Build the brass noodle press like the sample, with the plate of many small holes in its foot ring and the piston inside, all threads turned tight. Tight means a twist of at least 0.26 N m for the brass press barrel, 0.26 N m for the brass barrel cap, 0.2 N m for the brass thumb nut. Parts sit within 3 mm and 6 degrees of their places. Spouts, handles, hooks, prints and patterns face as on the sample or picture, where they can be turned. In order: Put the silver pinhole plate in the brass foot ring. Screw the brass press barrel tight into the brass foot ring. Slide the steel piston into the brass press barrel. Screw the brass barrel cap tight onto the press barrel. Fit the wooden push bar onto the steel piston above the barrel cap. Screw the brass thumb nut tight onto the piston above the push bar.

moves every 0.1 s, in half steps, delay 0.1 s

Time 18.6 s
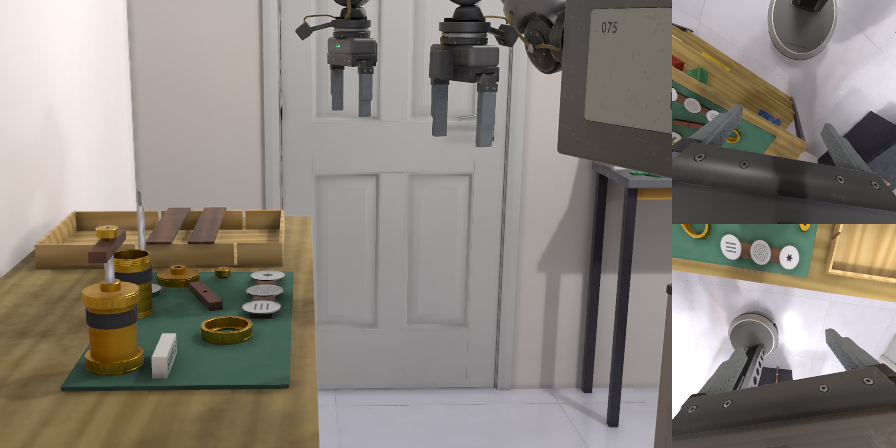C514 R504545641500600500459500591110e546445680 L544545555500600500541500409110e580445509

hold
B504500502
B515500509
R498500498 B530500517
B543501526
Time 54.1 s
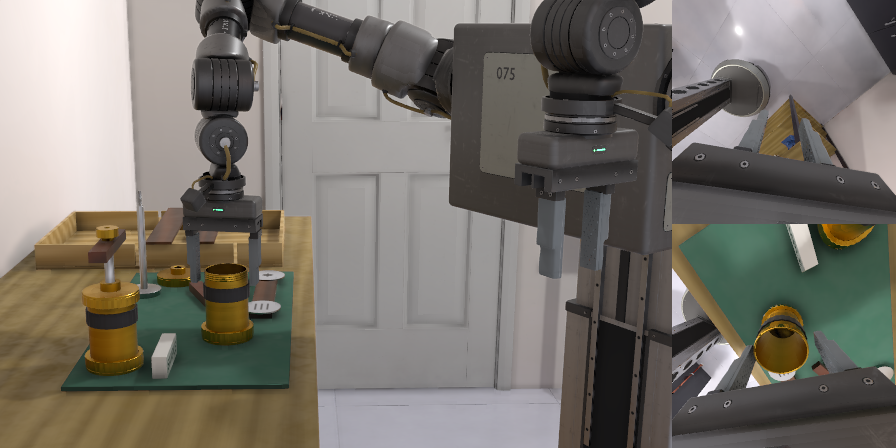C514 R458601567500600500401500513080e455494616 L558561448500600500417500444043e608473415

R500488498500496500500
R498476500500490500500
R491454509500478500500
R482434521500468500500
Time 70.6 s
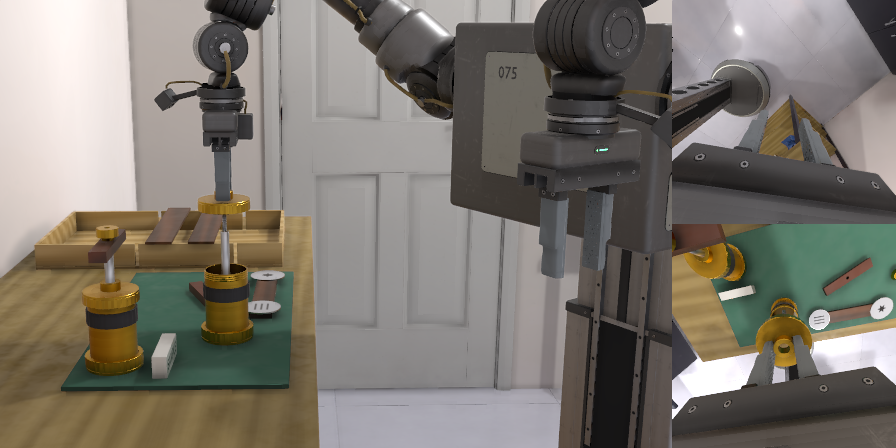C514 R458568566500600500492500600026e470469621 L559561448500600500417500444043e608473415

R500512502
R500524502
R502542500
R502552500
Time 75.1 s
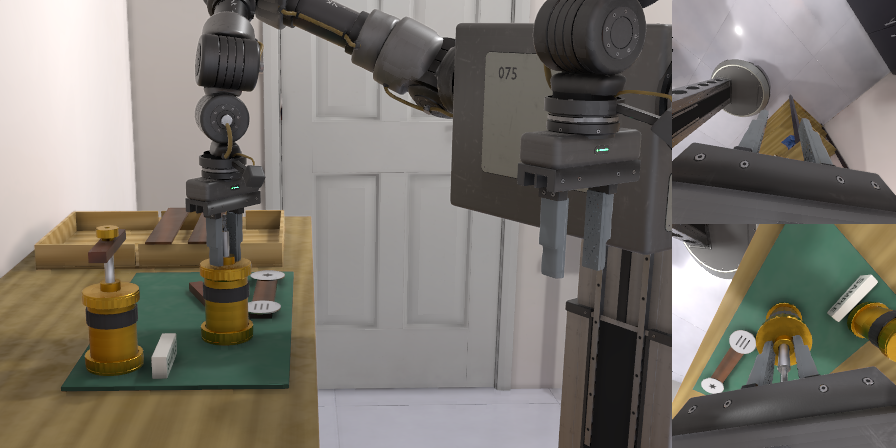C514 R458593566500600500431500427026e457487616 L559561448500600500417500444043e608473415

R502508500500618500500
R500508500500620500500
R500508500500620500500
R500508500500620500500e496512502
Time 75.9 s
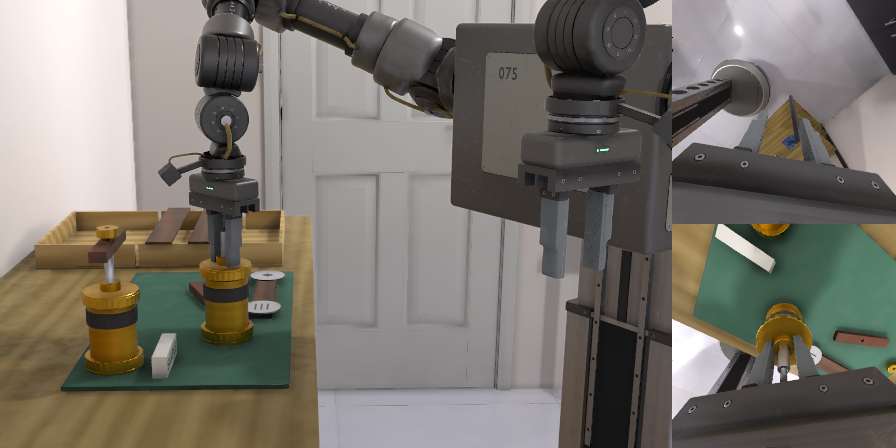C514 R458593566500600500434500575026e457489617 L559561448500600500417500444043e608473415

R500496500500524500500
R502496500500460500500
R502498500500410500500e500498498
R500500500500384500500
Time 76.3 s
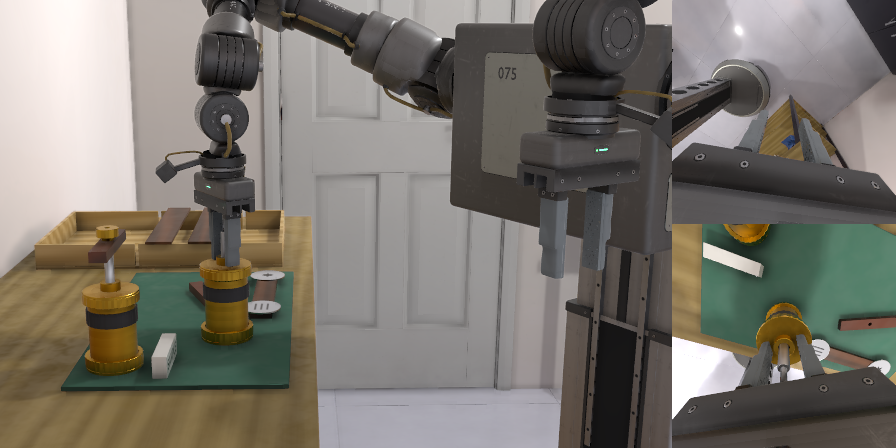C514 R458593566500600500436500577035e457489617 L558561448500600500417500444043e608473415

R500500500500380500500
R500500500500382500500e500498498
R500500500500382500500
R500500502500382500500
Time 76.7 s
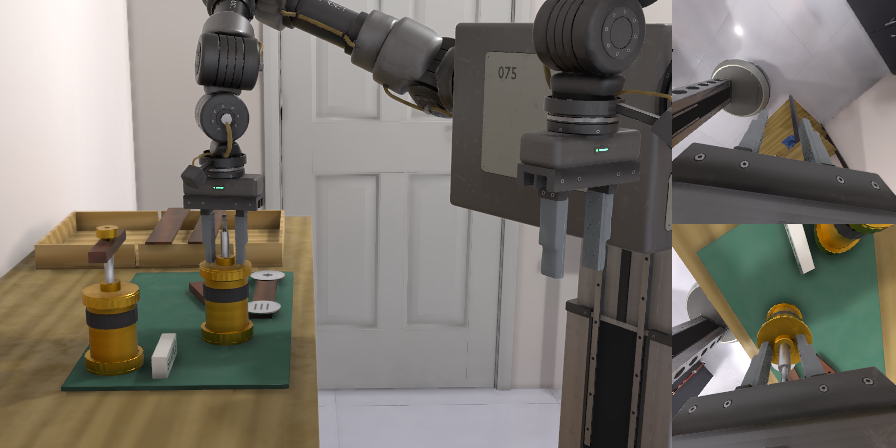C514 R458593566500600500400500503035e457488617 L558561448500600500417500444043e608473415

R500500500500380500500
R500500500500382500500e500500498
R500500500500382500500
R500500500500380500500
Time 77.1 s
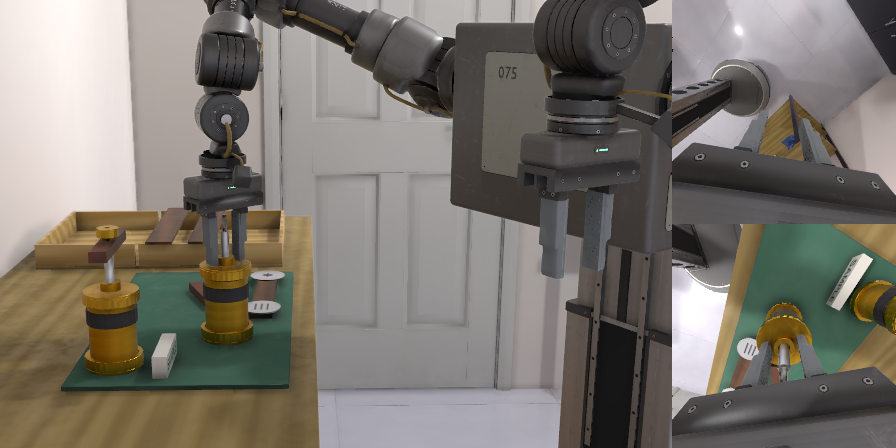C514 R458593566500600500432500427035e457487616 L559561448500600500417500444043e608473415

R500500500500382500500
R500498500500382500500e502498500
R500498500500382500500
R500500500500380500500
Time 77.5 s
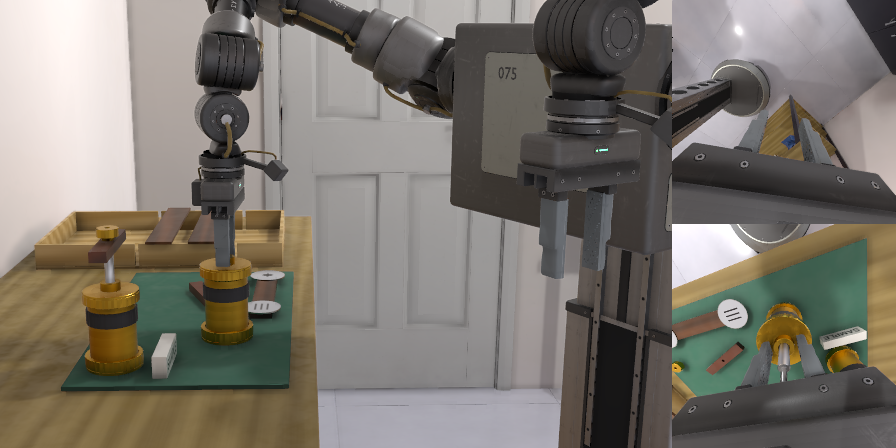C514 R458593566500600500509500400035e458486616 L559562448500600500417500444043e608473415

R500500500500380500500
R500500500500382500500e500500500
R500500500500380500500
R502502500500382500500
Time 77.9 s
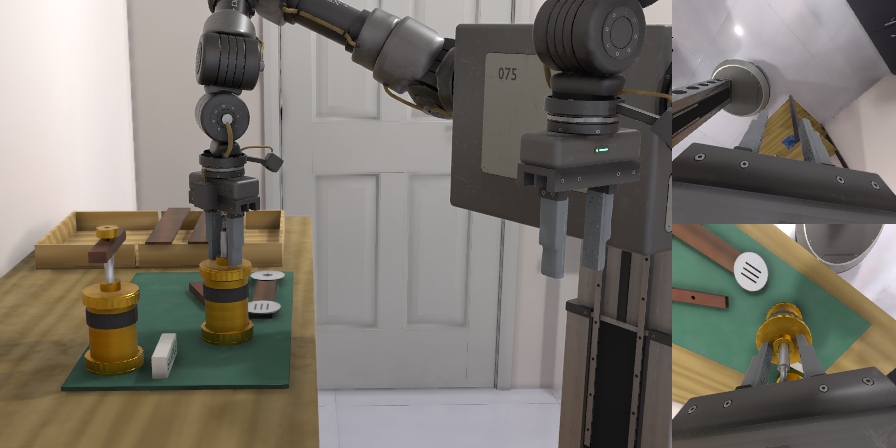C514 R458593566500600500581500441035e458486615 L558561448500600500417500444043e608473416

R500500500500382498500
R500500500500382498500
R500500500500380500500e500498502
R500500500500380500500
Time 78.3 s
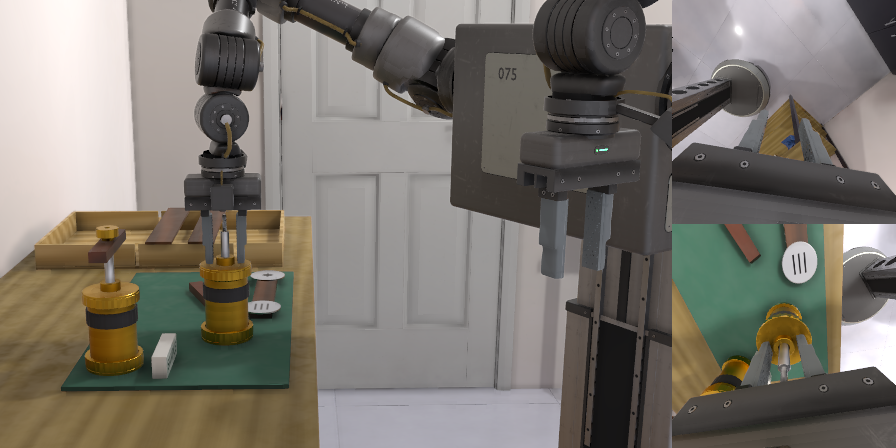C514 R458593566500600500598500521035e459485614 L558561448500600500417500444043e608473415

R500500500500382500500
R500498500500382500500
R502500500500380500500e500498500
R500502500500380500500
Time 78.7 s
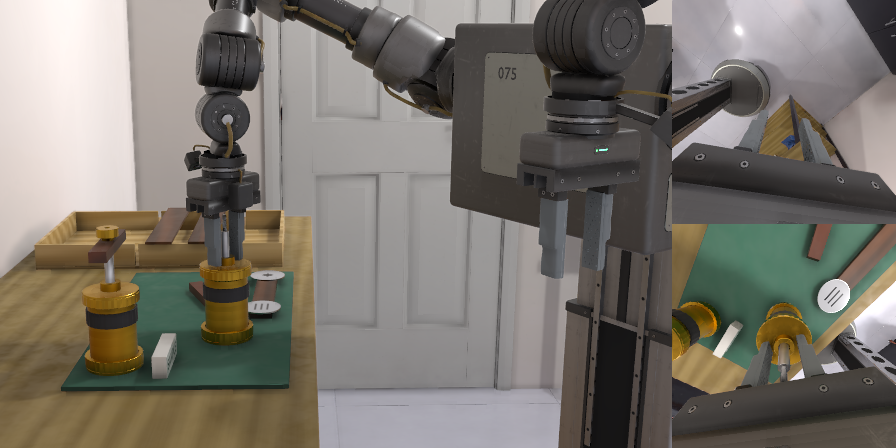C514 R458593566500600500549500587035e459484614 L558561448500600500417500444043e608473415

R500504502500388498479
R500502502500428500500
R500500500500470500500
hold
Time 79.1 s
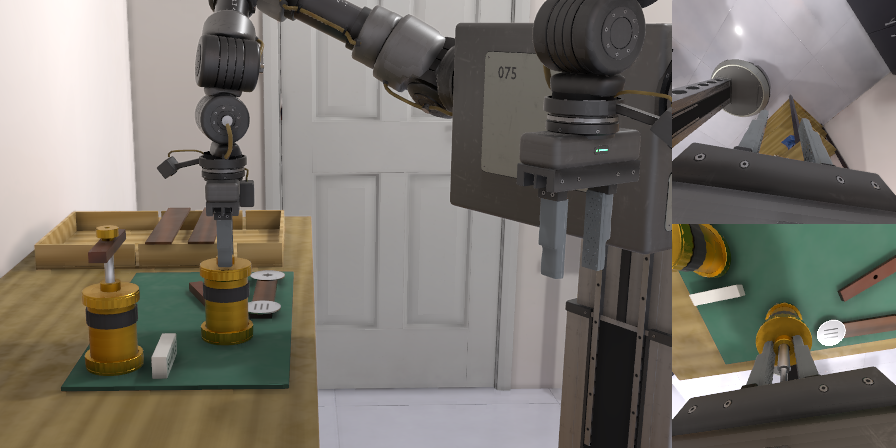C514 R458593566500600500487500599026e459483614 L558561448500600500417500444043e608473415

hold
hold
R500504500500548500500
R500508500500596500500e496510502
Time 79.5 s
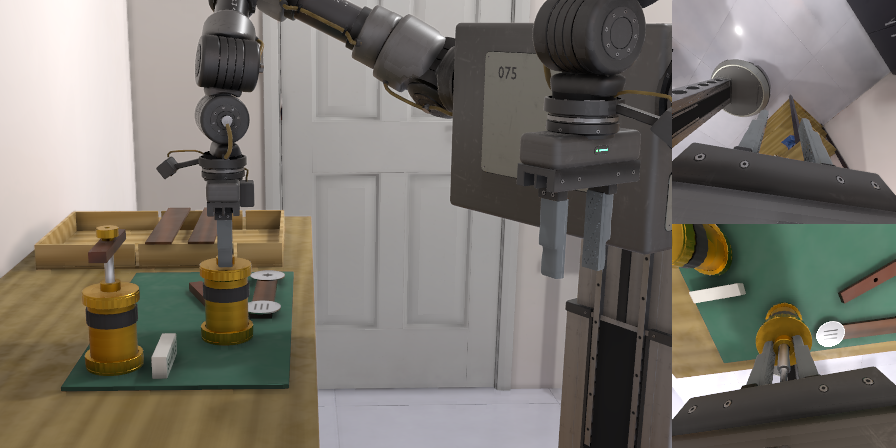C514 R458593566500600500489500599026e459483613 L558561448500600500417500444043e608473415

R500510500500618500500e494514502
R500510500500620500500e494514502
R500510500500620500500e494512502
R500510500500620500500e496512502
